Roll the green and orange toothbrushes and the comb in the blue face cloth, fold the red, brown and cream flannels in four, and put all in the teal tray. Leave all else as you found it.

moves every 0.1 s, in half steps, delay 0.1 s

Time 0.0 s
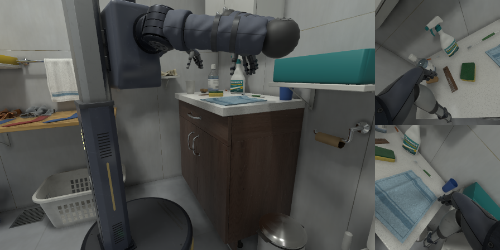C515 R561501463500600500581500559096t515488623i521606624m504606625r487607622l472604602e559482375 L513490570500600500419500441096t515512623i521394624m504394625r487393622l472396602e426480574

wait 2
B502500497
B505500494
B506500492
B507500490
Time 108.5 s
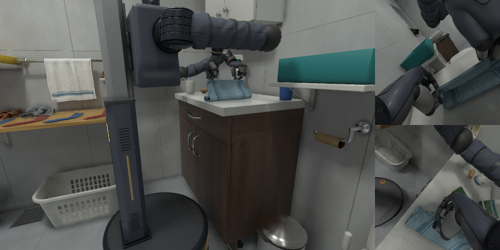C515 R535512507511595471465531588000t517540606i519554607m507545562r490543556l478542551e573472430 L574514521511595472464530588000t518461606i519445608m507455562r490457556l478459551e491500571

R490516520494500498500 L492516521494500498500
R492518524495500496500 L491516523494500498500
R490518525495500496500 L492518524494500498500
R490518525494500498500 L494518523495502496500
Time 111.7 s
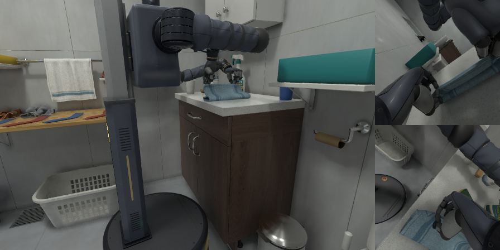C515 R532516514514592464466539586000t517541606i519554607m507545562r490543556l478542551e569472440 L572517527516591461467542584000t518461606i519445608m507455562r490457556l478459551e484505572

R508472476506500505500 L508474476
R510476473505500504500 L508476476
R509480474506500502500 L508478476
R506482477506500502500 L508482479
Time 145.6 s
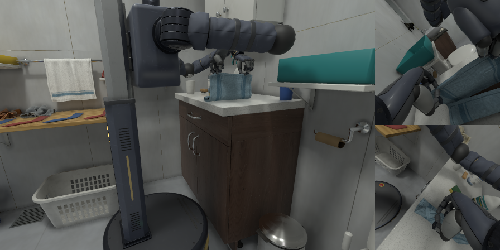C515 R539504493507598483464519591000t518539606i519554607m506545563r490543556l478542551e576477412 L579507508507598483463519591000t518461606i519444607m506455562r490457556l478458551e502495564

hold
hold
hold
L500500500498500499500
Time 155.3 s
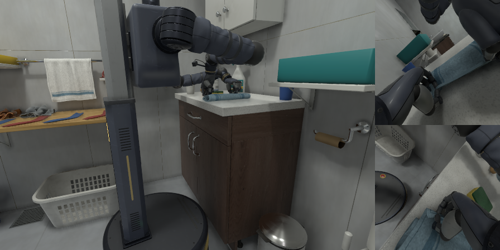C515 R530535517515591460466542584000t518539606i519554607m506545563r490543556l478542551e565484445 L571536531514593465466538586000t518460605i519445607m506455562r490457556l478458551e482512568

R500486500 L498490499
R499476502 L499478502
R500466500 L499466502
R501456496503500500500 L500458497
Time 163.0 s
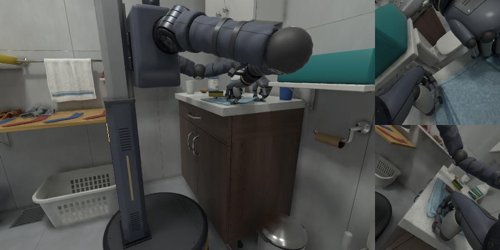C515 R550537462491597523464476590000t518539606i519554607m506545564r490542557l478541552e554492353 L589537479497599510463490592000t518461606i519445607m506455564r490458557l478459551e518498538

Rt500490502i499510501m500499509l500498504 Lt500510501i499490500m500501508l501502507
Ri499507501r500500502l500499502 Li499494500m500500506r500500502
Rt500498499r500500502l500500502 Lr500500502l500500503
Rr500500502 Lr500500502
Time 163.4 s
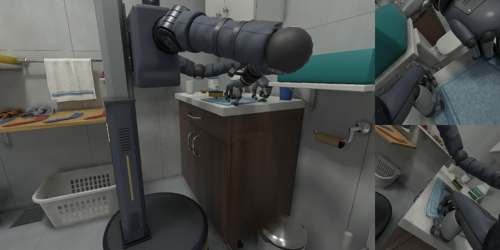C515 R550537462491597523464476590010t518529608i518565608m506543573r490541562l478539556e554492353 L589537479497599510463490592010t518471606i518435607m506457573r490459562l479461559e518498538

Rr500500502 Lr500500502
Ri500499500r500500502l500500501 Lr500500502
Rr500500502 Lr500500502
hold
Rl501500501
R500498500 L500498500
R500492500 L500494500e502490504
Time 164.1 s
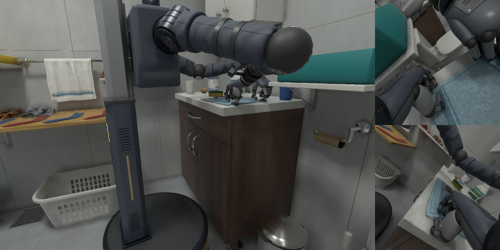C515 R550537462491597523464476590009t518530606i518564608m506543574r490541566l479540559e554492353 L589537479497599510463490592010t518471606i518435607m506456574r490459566l479461560e518498538

R499486502498500499500 L500486500
R496476505496500499500 L498476503497498500500
R497466510494498498500t499496501i499504500 L496468509496498499500t499504500i499496500
R494466525492498497500t498488502i498513500 L491468523494500498500t498512502i498487500
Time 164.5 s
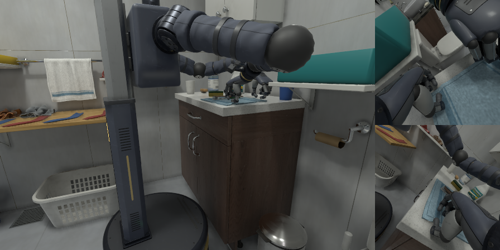C515 R550532463492598520464478591010t518529606i518565608m506543574r490541566l479540560e555491355 L588532479497600508462491592011t518472606i518434607m506456574r490459566l479461560e518496540

R487472542491500496500i498513500e538498550 L486474537494500498500
R483478554489500495500t498490501e545500564 L482482546494500498500t498509501
R483484562491500496500t499496499 L480488552492500497500t499503499
R480488565491500496500 L479492554494502498500
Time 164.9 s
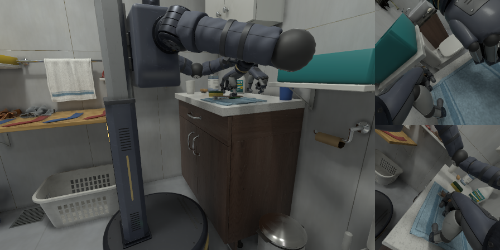C515 R546527476495599512463487592030t515516607i516578608m506543574r490541566l479540560e564491368 L584527490499600502462498593029t515484608i516422607m506456574r490459566l479461560e513497549

R480490565491502496500t501500499 L477492555494502498500t501500499
R482494563491502496500 L476498557494502498500
R482500566491502496500 L477502560496502499500
R482504566491504496500 L477506560497504500500
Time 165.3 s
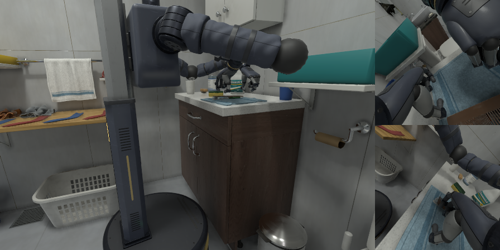C515 R542526490498600504464496593030t516516607i516578608m506543574r490541566l479540560e571493388 L579527502501600499464502593029t516484607i516422607m506456574r490459566l479461560e505500558

R482506563491506496500 L477508560497504500500
R484506557491504496500 L479508554497504500500
R485506548492504497500 L482508546498504499500
R490504535 L487506532
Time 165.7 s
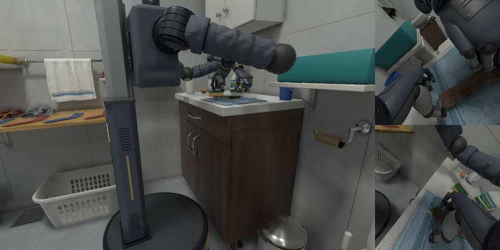C515 R539527501501600498467502594030t516516607i516578608m506543574r490541566l479540560e573492405 L575529513501600497467503594029t516484607i516422607m506456574r490459566l479461560e498501564

R493502520498502499500 L493502520500502500500
hold
R500500500 L500500500
Re502492497
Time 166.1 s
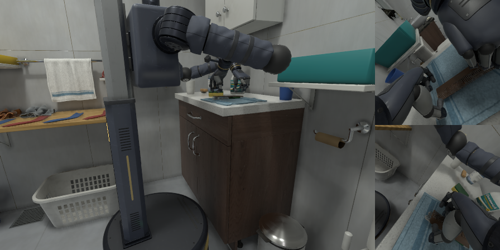C515 R539528503501600497468503595030t516516607i516578608m506543574r490541566l479540560e573492409 L574529515501600497468504595029t516484607i516422607m506456574r490459566l479461560e497501565

hold
hold
hold
R500502500 L500502500
R500504500 L500504500
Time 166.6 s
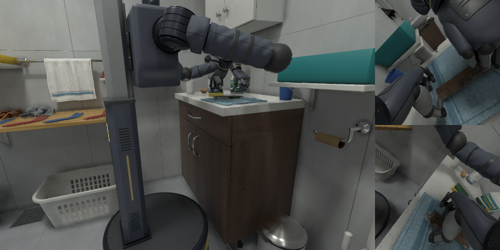C515 R539528503501600497468503595030t516516607i516578608m506543574r490541566l479540560e574492408 L574529515501600497468503595029t516484607i516422607m506456574r490459566l479461560e497501565

R499508502 L498506499
R499510502 L498508499
R500512500 L500510500
R500512500 L500510500
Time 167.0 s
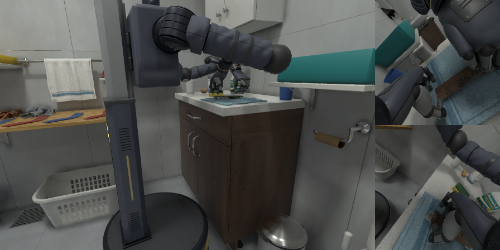C515 R539531504501600497468503595030t516516607i516578608m506543574r490541566l479540560e573493408 L574531515501600497468503595029t516484607i516422607m506456574r490459566l479461560e497502565

R500510500 L498510499
R500510500 L500510500
R500512500 L499510502
R500512500 L500510500
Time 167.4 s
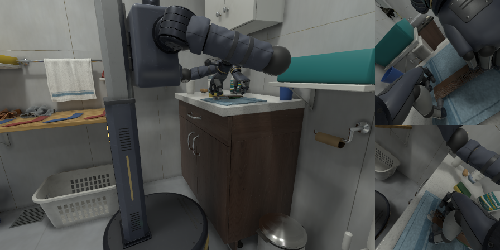C515 R539533504501600497468503595030t516516607i516578608m506543574r490541566l479540560e573494408 L574533515501600497468503595029t516484607i516422607m506456574r490459566l479461560e496503565

R500510500 L500510500e498498503
R500510500 L500510500
R500512500 L500508500
R500512500 L498508499
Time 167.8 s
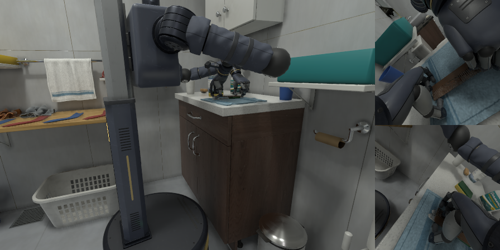C515 R539535504501600497468503595030t516516607i516578608m506543574r490541566l479540560e572495408 L574535515501600497468503595029t516484607i516422607m506456574r490459566l479461560e496503565

R500510500 L498508499
R500508500498498499500 L500508500
L500506500
R500502500500500500500
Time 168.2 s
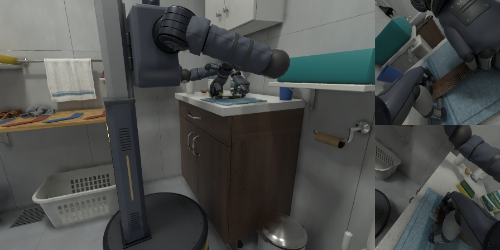C515 R539537504502600496467504594030t516516607i516578608m506543574r490541566l479540560e572496408 L574537515501600497468503595029t516484607i516422607m506456574r490459566l479461560e496504565

hold
hold
hold
Rm499500501
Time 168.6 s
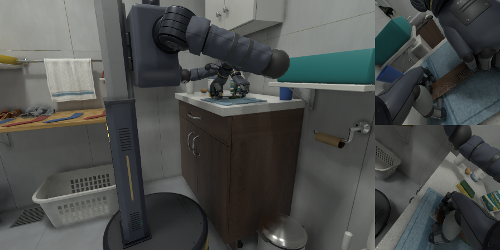C515 R539537504501600497467504594030t516516607i516578608m506543574r490541566l479540560e572496408 L574537515501600497468503595029t516484607i516422607m506456574r490459566l479461560e495504565

Rt500502500m500500501 Lt500498500i500501500
R500500500t500503500i500498500m500500499r500500499l500500499 Lt500497500i501503500m500500499r500500499l500500499
Ri500498499m500500497r500500497l500500497 Lt500498499i500503500m500500501r500501500l501500500
Rt500502499i500498499 Lt500498500m499500500l501500500
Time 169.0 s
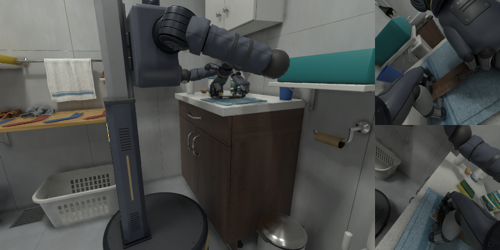C515 R539537504501600497467504594027t516519607i516577608m506544573r490541565l479540558e572496408 L574537515501600497468503595026t516481607i516425607m506456574r490460565l479461559e495504565

Rt500502499i500497499m500500497r500500497l500500498 Lt500498499i500502499m500500498r500500498l500500498
Ri500498500m500500497r500501498l500500498 Lt499500500i500501500m500501500r500499500l499500500
Rr500501498 Lt500499500i500502500m500500499r500499499l500500499
Rt500501500i500499500 Lt500501500i500500501m500500502r500500502l500500501
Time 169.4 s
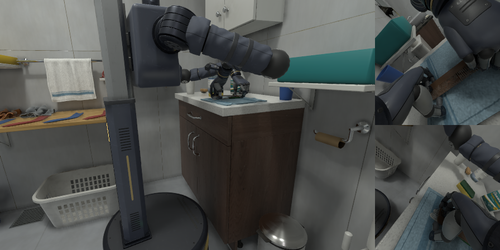C515 R539537504501600497467504594023t516521606i516574607m506544569r490541562l478540556e572496408 L574537515501600497468503595023t516480606i516426607m506457573r490459565l478461559e495504565

Ri500499500 Lt500498500i500502500m500500499r500500499l501500500
Rt500501500i500499500 Lt500498500m500500498r500500498l500499498
Rt500499500m500500506r500499505l500499504 Li500502499m500500497r500500497
Rt500501500i500497500m500500504r500499503l501500503 Li500502499m500500497r500500497l500500498
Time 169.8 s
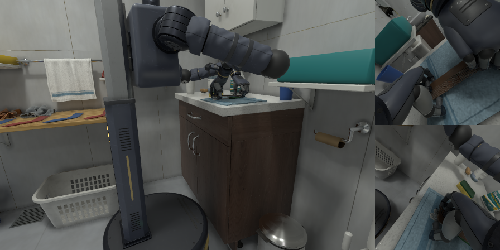C515 R539537504501600497467504594022t516522606i517573607m506543570r490541562l478539556e572496408 L574537515501600497468503595021t516479606i517428607m506457571r490460563l479460557e495504565

Rt501501501i500498501m500500504r500499504l500500504 Lt501498500i500502500m500500497r500499498l500500498
Rt501502500i500498500m500500501r500500501l500500501
Rm500500498r500500498l500500499 Li500502500
Rt500502499i500498499l501500497 Lt500498499r500500499
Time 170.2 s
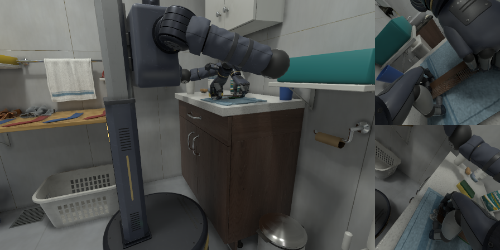C515 R539537504501600497467504594019t517523606i517571607m506543572r490540564l478539558e572496408 L574537515501600497468503595019t517478607i517429607m506457569r490459561l478460555e495504565

Rt500502500m500500497r500500497 Li500502499
Rm500500498r500501498l500501498
Rt500502500i500499500m500501498r500501498l500501498 Lt500498500i500502500
Rt500501501i500499501m500500505r500500504l500500503
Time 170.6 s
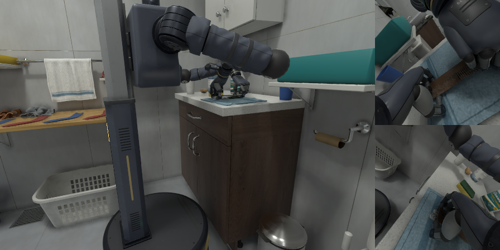C515 R539537504501600497467504594017t517525606i517570607m506544569r490541561l479540556e572496408 L574537515501600497468503595019t516477606i517430607m506457569r490459561l478460555e495504565

Rt500501500i500498500m500500504r500499504l500499503 Li500502500
Rt500499500i500500501m500500504l500499504 Lt500498499i500502499
Rt500502499i500498499m500501500l500500501 Lt501497499
Rm500500498r500501498l500500498
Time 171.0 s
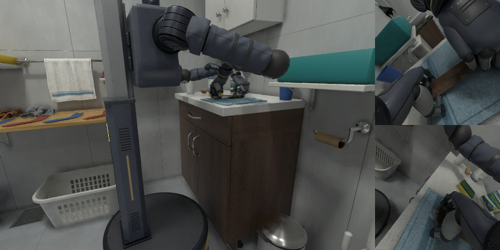C515 R539537504501600497467504594015t517526606i517568607m506544573r490540565l478539559e572496408 L574537515501600497468503595017t517476606i517431607m506457569r490459561l478460555e495504565

Rm500500497r500500497l501500497
Ri500498500m500500497 Lt500498500
Rr500500497l500501498
Rt500501500m500500498
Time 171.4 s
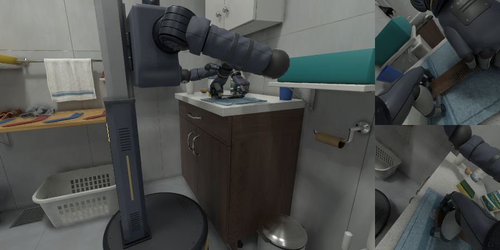C515 R539537504501600497467504594012t517528606i517566607m506544569r490540562l479540556e572496408 L574537515501600497468503595017t517476606i517431607m506457569r490459561l478460555e495504565

Rt501500501i500500501m500500505r499501503l500500503
hold
Rl501499503
Rr500500502l500500501
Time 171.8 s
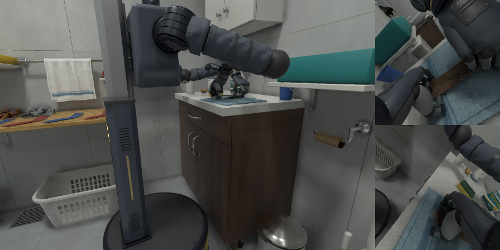C515 R539537504501600497467504594013t518528607i517567608m506543573r490541565l479539559e572496408 L574537515501600497468503595017t517476606i517431607m506457569r490459561l478460555e495504565

hold
Ri500500499m500500502
hold
R500498497 L501498498
R502496494 L502496494
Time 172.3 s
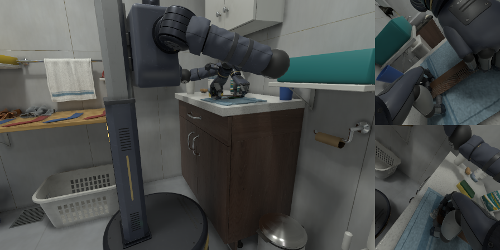C515 R539537504501600497467504594013t518527607i517567608m506543574r490541566l478539559e572496408 L574537515501600497468503595017t517476606i517431607m506457569r490459561l478460555e496504565

R504498491 L503496492
R504500488 L504498491499498502500
R504500488499498502500i500499499 L503500490
R504500488i500498499 L501500491500498500500
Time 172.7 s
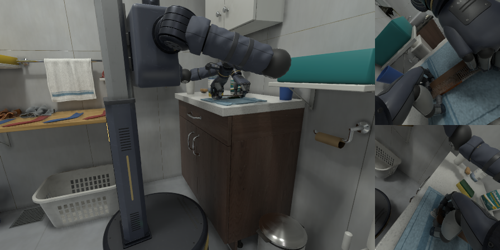C515 R539536502501600497467504594013t518527607i517567608m506543574r490541566l478539559e572496405 L575537513501600496467504594017t517476606i517431607m506457568r490459561l478460555e497504564

R504500488500498500500 L501500491
R504500488 L503500490500498500500
R505500489500498500500m500501502 L503500490
R504500488 L503500490500498500500
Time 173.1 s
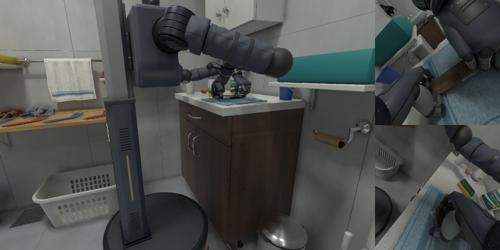C515 R541536499501600496465504594013t518527607i517567608m506543574r490541566l478539559e572495403 L575537511501600497465504594017t517476606i517431607m506457568r490459561l478460555e497504563

R504500488500498500500 L503500490
R504500488 L503500490500498500500
R504502488500498500500 L504500491
R505502489 L503498492500498500500
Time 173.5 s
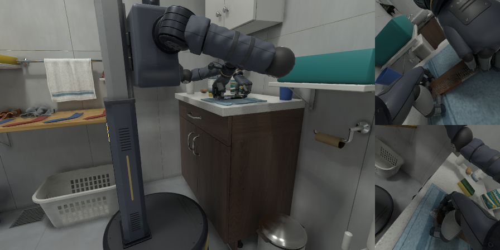C515 R541536496501600497464504593013t518527607i517567608m506544575r490541566l478539559e572495400 L576537509501600497464503593017t517476606i517431607m506457568r490459561l478460555e498505562

R503500492499498502500m500500501 L502498494
R501500496t499500500i500498500
R502500497t499500499
R501500498 L500500500
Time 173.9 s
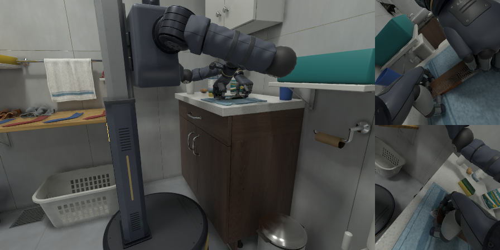C515 R542536495501600496463504593013t517527607i517566608m506543574r490541566l478539559e572495399 L576537508501600497464503593017t517476606i517431607m506457568r490459561l478460555e499505562

hold
hold
Ri500499499 L500500500500498500500
L499500502
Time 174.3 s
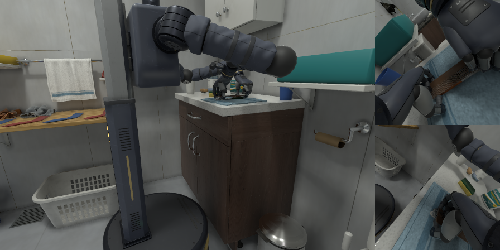C515 R542536495501600496463504593013t517527606i517566608m506543574r490541566l478539559e572495399 L576537508501600497463503593017t517476606i517431607m506457568r490459561l478460555e498505562

R499500502501498498500 L498500503
L498500506
R499500502i500500499 L497500508
R499500502502500501500t500501500m499500501 L496500509500498500500
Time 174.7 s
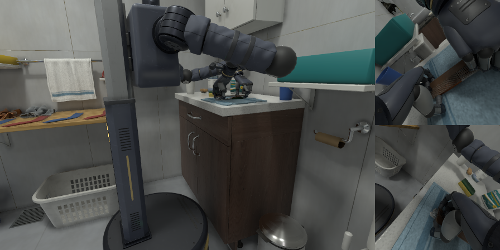C515 R542536495502600497462504593013t517527606i517566608m506543574r490541566l478539559e572495399 L576537509501600497463503593017t517476606i517431607m506457568r490459561l478460555e498505562

R499502502 L497500508
R499502502500498500500 L496502505
Rt501500500i500499500
L499502502
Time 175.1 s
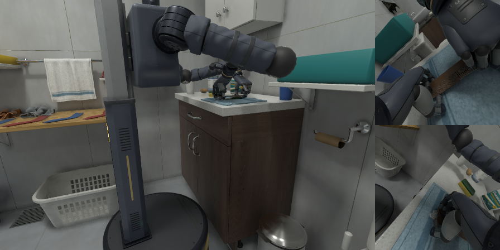C515 R542537496502600497462503592013t517528606i517567607m506543574r490541566l478539559e572495399 L575537510501600497462504592017t517476606i517431607m506457568r490459561l478460555e497505563

R502502501
hold
Rm501501500
Li500503499
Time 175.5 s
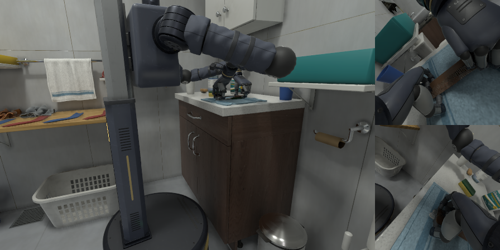C515 R542537496502600497462503592013t518527606i517566608m506544574r490541566l478539559e572495399 L575537510501600497462503592017t517476606i517431607m506457568r490459561l478460555e497505563

Rt499496501i499504500 Li500502500
Rt499494501i499506500 Lt500499500i500501500
Rt499494501 Lt500501500i500499500
Rt500498500i500502500 Lt500502500i500498500
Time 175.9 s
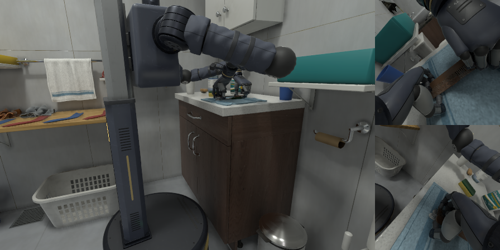C515 R542537496502600497462503592022t517521607i517572608m507544574r490541566l478539559e572495399 L575537511501600497462503592017t517476607i517430608m506457568r490459561l478460555e497505563

Rt500500499m500499501
hold
Rt499498499i499502500 Lt499503500i499496500
Rm499500500 Li499496499
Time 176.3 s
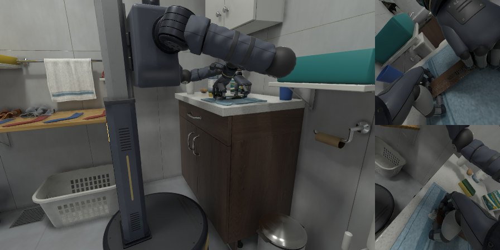C515 R542537496502600497462503592022t517521606i517573608m507543575r490541566l478539559e572495399 L575537511501600497462503592022t517479606i517427608m506457568r490459561l478460555e497505563

Ri500502500 Li499496499
Ri500501500 Lt500501500i500499500
Rt500496501i500504500 Lt500504500i500497500m500500503r500500502l500500502
Lm500500504r500501503l501501502
